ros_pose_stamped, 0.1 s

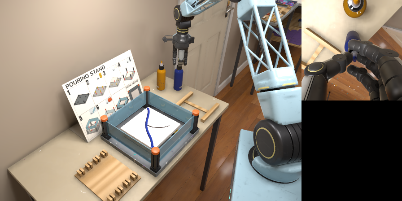R 533 -599 185, 0 0 -100, 31 -95 0, 5, tips 0 -9 174, 30 1 174, 0 19 178, -30 1 174. Base. Camera 251 622 897, 27 -73 -62, -94 -35 0
pose: {position: {x: 0.5332, y: -0.5993, z: 0.1847}, orientation: {x: 0.988, y: 0.155, z: 0.002, w: 0.000}}
gripper: {position: 0.0055}
thumb: {thumb_x: 0.0000, thumb_y: -0.0094, thumb_z: 0.1742}
index: {index_x: 0.0303, index_y: 0.0010, index_z: 0.1741}
middle: {middle_x: 0.0000, middle_y: 0.0194, middle_z: 0.1784}
ring: {ring_x: -0.0303, ring_y: 0.0008, ring_z: 0.1741}
base: {forward: 0.0000, left: 0.0000, turn_left: 0.000}

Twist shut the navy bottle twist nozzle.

pose: {position: {x: 0.5360, y: -0.5984, z: 0.1785}, orientation: {x: 0.998, y: -0.067, z: 0.002, w: 0.001}}
gripper: {position: 0.0000}
thumb: {thumb_x: 0.0000, thumb_y: 0.0047, thumb_z: 0.1669}
index: {index_x: 0.0303, index_y: 0.0012, index_z: 0.1738}
middle: {middle_x: 0.0000, middle_y: 0.0023, middle_z: 0.1729}
ring: {ring_x: -0.0303, ring_y: 0.0011, ring_z: 0.1738}
base: {forward: 0.0002, left: 0.0000, turn_left: 0.000}
